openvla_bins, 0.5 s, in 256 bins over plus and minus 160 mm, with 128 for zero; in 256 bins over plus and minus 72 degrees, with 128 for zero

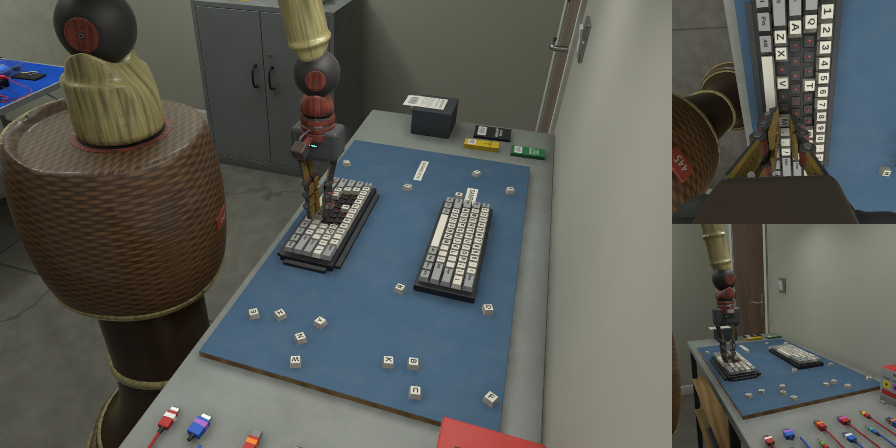R -33 -34 1090, 0 82 57, 94 19 -28, 14. Base. Camera 657, 0 -82 -57

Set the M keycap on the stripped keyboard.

128 129 129 128 128 128 56 128 128 128
